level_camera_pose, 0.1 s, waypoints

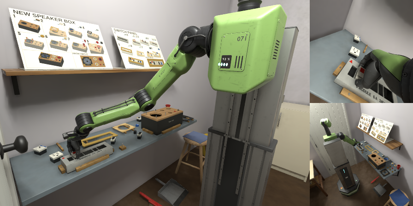R -379 450 693, -1 100 1, -74 -2 67, 39, tips 15 20 124, 24 74 125, 6 74 125, -10 43 56. Base. Camera 1271, 1 25 97, 100 -3 0
R405612423499600501426498567039t500500500i500500500m500500500r500500500 B500500500

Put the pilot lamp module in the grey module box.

R405613423499600501426499568026t500499500i499501500m500501500
